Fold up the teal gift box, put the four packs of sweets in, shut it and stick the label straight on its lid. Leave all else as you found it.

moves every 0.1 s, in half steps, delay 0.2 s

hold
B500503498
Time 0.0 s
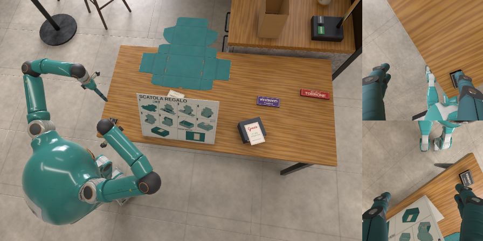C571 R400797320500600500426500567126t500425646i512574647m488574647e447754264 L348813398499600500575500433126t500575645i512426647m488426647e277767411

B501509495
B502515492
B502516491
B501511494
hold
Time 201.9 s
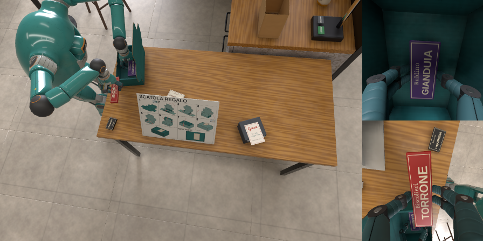C571 R380799396500600500400500497036t500471645i512524646m488525646e333726340 L389837455500600500600500505050t500536646i512468646m488468646e377752523

hold
Lt500490498i500508498m500509498
Lt500496500i500503500m500503500
Lt500501500i500499500m500499500
Lt500502500i500498500m500498500
Lt500503500i500497500m500497500
Lt500504500i500496500m500496500
Lt500505500i500494500m500493500
Lt500503500
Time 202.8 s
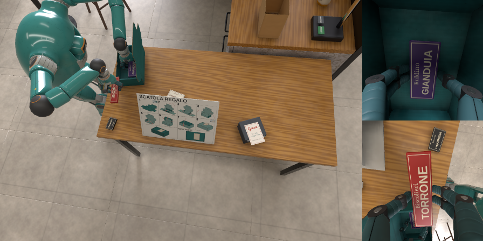C571 R380799396500600500400500497036t500471645i512524646m488525646e333726340 L389838455500600500600500505057t500539646i512465647m488465647e378753523

Li500496500
hold
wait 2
L500496500
L500476500
L500448500
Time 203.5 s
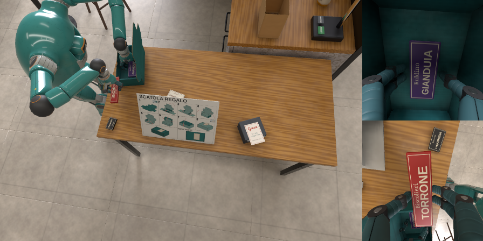C571 R380799396500600500400500497036t500471645i512524646m488525646e333726340 L389838455500600500600500505066t500542646i512459647m488459647e378753523

L500422500e493448508
R499500504 L499406502
R503502525 L496404516
R507504552 L491414535
R512508580 L485442565
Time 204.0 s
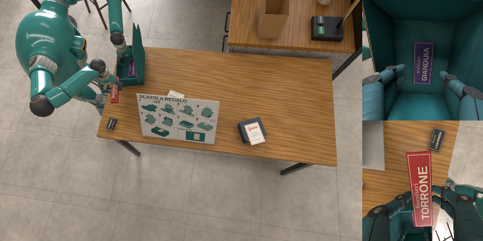C571 R380799396500600500400500497036t500471645i512524646m488525646e333726340 L389823455500600500600500505066t500542646i512459647m488459647e376743525

R513510598e572472567 L479466586
R513510604e572472578 L477480596
R513508602e568478583 L476484598
R513510602e563484585 L476484598
R513510602501498498500 L476484598
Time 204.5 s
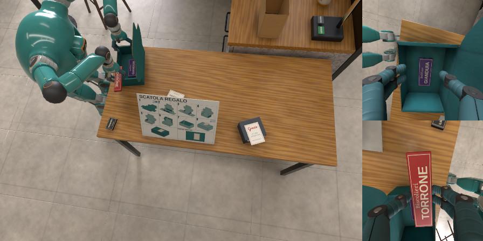C571 R383802418500600500400500496036t500471645i512524646m488525646e349720355 L384808473500600500600500505066t500542646i512459647m488459647e370734545

R513512602 L474486599
R514510600 L475484596e439490583
R511510586 L481486581
R508506566 L485490561
R504504534 L491496533
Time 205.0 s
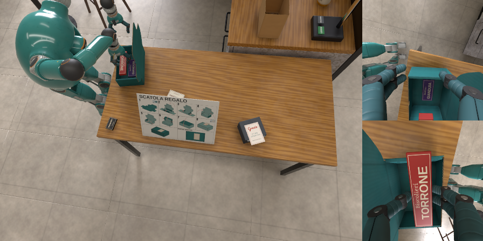C571 R386805446500600500400500496036t500471645i512524646m488525646e365718380 L377804500500600500600500505066t500542646i512459647m488459647e356731570

R501500509 L498498510
hold
hold
R508518501
R517538505
